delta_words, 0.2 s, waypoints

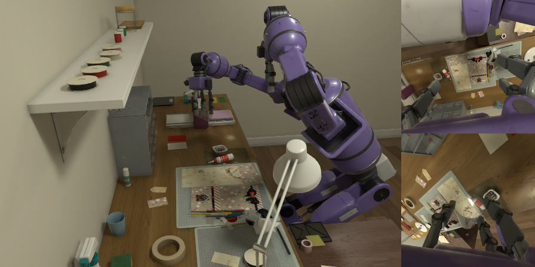R -13 615 1483, 1 94 -33, 68 24 70, 62. L 260 395 1179, 2 100 0, 8 0 -100, 128. Camera 869, -1 45 89, 100 3 0

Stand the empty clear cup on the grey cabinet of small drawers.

R left 49 up 50 near 3 tipaway 7 ccw 4 tipleft 15 close 3 L left 1 tipaway 0
